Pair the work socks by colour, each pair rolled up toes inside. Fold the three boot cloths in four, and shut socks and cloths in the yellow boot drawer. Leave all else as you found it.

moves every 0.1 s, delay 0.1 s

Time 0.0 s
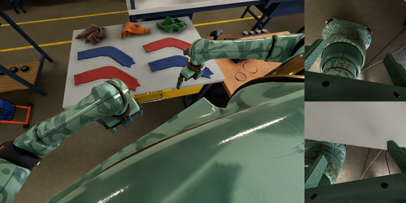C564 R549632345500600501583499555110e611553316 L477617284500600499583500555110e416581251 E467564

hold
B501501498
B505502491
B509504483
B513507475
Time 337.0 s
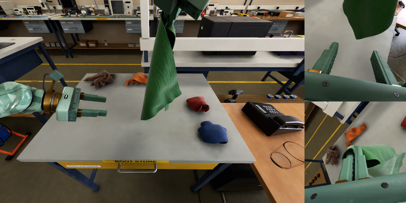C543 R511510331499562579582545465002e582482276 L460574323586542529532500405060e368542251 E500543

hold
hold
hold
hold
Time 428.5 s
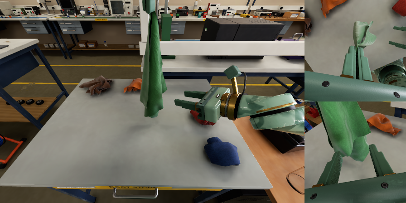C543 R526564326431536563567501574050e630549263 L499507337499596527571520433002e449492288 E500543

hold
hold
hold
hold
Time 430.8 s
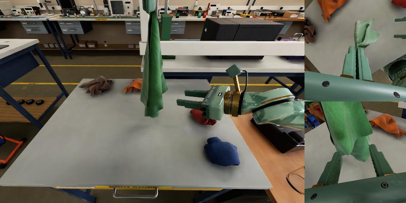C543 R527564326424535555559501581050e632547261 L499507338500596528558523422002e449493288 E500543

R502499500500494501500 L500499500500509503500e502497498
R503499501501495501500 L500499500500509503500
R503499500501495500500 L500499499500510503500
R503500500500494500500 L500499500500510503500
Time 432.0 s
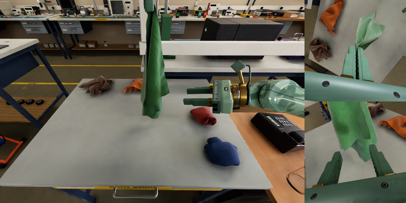C543 R531564328412532535537500593050e633546260 L499507338500596528514528405002e449493288 E500543

R502500501500494500500 L500499500500509503500
R503499501501495500500 L500499499500509502500
R502499500501496501500 L499499499500507502500
R501499499500497501500 L499499500500505502500
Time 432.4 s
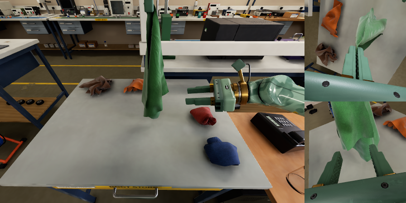C543 R532564328409531528529500596050e632548261 L499507339500596528500528404002e449493288 E500543

L500499499500503501500
hold
hold
L500500500
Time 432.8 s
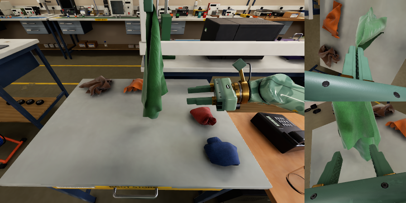C543 R532564328408531526527500596050e632549261 L499507339500596528497528404002e449493288 E500543

R500500500
hold
hold
hold
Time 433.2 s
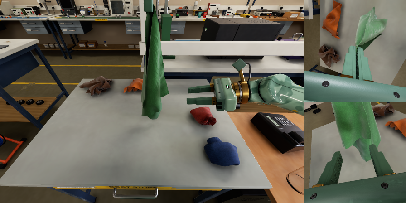C543 R532564328408531526527500596050e632549261 L499507339500596528497528404002e449493288 E500543

hold
hold
hold
hold
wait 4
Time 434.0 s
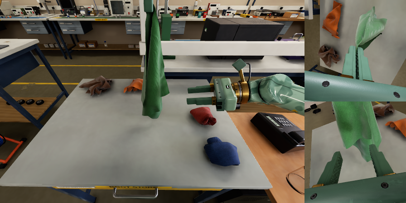C543 R532564328408531526527500596050e632549261 L499507339500596528497528404002e449493288 E500543

hold
hold
hold
hold
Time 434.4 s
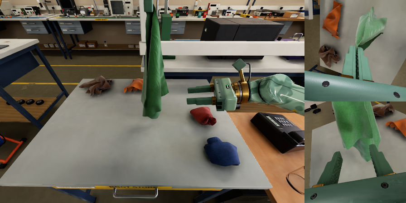C543 R532564328408531526527500596050e632549261 L499507339500596528497528404002e449493288 E500543

hold
hold
hold
hold
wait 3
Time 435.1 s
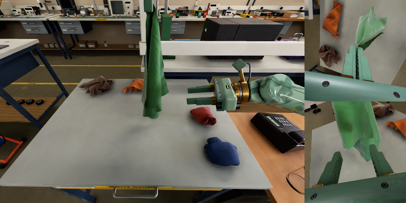C543 R532564328408531526527500596050e632549261 L499507339500596528497528404002e449493288 E500543

hold
hold
hold
hold
R499500504500498499500
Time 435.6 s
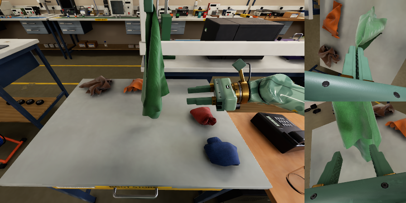C543 R532564328408531526527500596050e632549261 L499507339500596528497528404002e449493288 E500543

R499500509500496499500
R499500515500495499500
R497500518500494499500
R495500518500492498500
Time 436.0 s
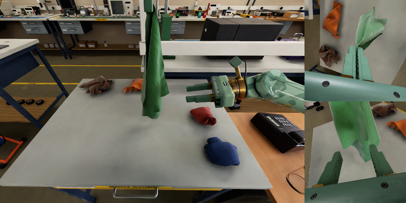C543 R532565332408532521522500598050e629550265 L499507339500596528497528404002e449493288 E500543

R494501518500491498500
R492502514500490498500e480510524
R490504509500490498500e479513522
R486506505500494498500e483513516
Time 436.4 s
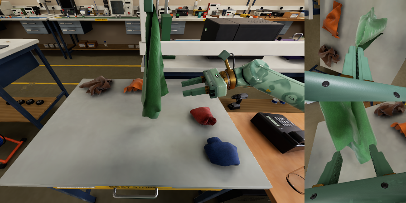C543 R529565340406535506506500600050e619554278 L499507339500596528497528404002e449493288 E500543

R482506502e486513511
R480507500
R479507500
R480507500
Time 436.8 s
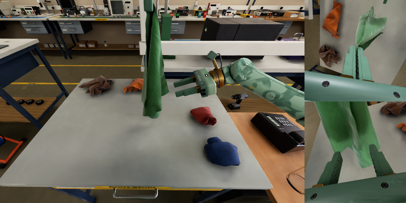C543 R522568341407536503503500600050e615558281 L499507339500596528497528404002e449493288 E500543

R480507500
R484506500
R490504500
R495502499
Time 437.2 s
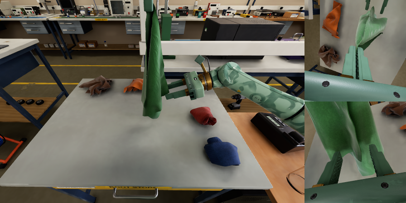C543 R514571341407536503503500600050e611560284 L499507339500596528497528404002e449493288 E500543

hold
hold
hold
R500499500500500500460
R500499500500500500460
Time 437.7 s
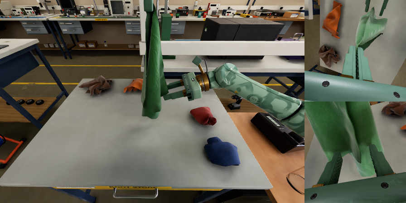C543 R513572341407536503503500600050e610561284 L499507339500596528497528404002e449493288 E500543

R500499499500500500460
R500499499500500500482
hold
hold
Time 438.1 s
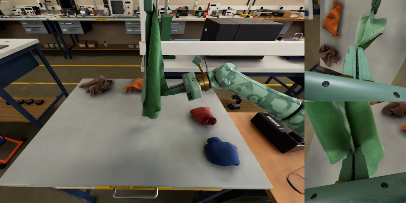C543 R513572341407536503503500600002e610561284 L499507339500596528497528404002e449493288 E500543

hold
hold
hold
hold
